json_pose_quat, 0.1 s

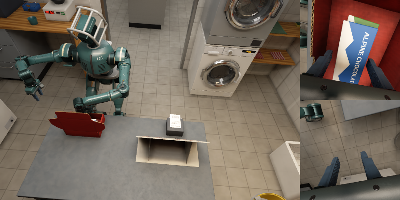R 394 -339 168, 0 0 -100, 100 -1 0, 45. L 505 4 56, 0 0 -100, 100 0 0, 73. Base. Camera 1214 465 1194, -64 -1 -76, -6 100 4
{"right": {"position": [0.394, -0.339, 0.168], "rotation": [0.002, -0.710, -0.704, -0.002], "gripper": 0.045}, "left": {"position": [0.505, 0.004, 0.056], "rotation": [0.000, -0.706, -0.708, -0.003], "gripper": 0.073}, "base": [0.000, 0.000, 0.000]}

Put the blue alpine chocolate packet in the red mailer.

{"right": {"position": [0.438, -0.309, 0.182], "rotation": [0.001, -0.710, -0.704, -0.001], "gripper": 0.043}, "left": {"position": [0.505, 0.005, 0.062], "rotation": [0.000, -0.706, -0.709, -0.002], "gripper": 0.075}}
